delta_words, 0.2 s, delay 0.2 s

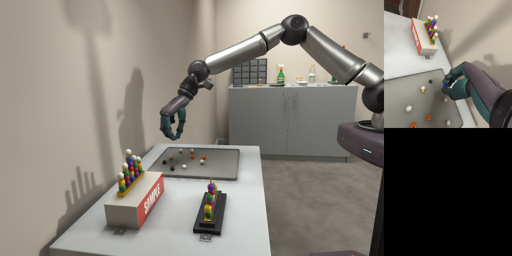R -70 249 837, 0 100 0, -86 0 -50, 6, tips 15 36 125, 24 57 126, 6 57 126, -10 41 57, -21 41 52. Base. Camera 365, -1 26 97, 100 5 0

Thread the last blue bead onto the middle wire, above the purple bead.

R right 36 up 21 near 103 cw 9 close 6t502514495i498492497m500493497r499503499l500500500 B500500500
